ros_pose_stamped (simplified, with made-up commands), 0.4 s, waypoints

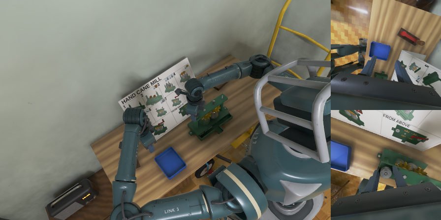R 437 52 151, 0 0 -100, 55 -84 0, 38. L 399 330 256, 0 0 -100, 100 3 0, 52. Base. Camera -23 404 1053, 53 -23 -82, -57 -81 -14
right_pose: {position: {x: 0.4373, y: 0.0519, z: 0.1508}, orientation: {x: 0.958, y: 0.286, z: 0.000, w: 0.001}}
right_gripper: {position: 0.0379}
left_pose: {position: {x: 0.3986, y: 0.3301, z: 0.2561}, orientation: {x: -0.697, y: -0.717, z: 0.000, w: 0.002}}
left_gripper: {position: 0.0520}
base: {forward: 0.0000, left: 0.0000, turn_left: 0.000}

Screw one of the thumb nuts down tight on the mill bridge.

right_pose: {position: {x: 0.4371, y: 0.0519, z: 0.1509}, orientation: {x: 0.957, y: 0.289, z: 0.000, w: 0.001}}
right_gripper: {position: 0.0000}
left_pose: {position: {x: 0.3985, y: 0.3304, z: 0.2565}, orientation: {x: -0.702, y: -0.712, z: 0.000, w: 0.003}}
base: {forward: 0.0001, left: -0.0002, turn_left: 0.000}
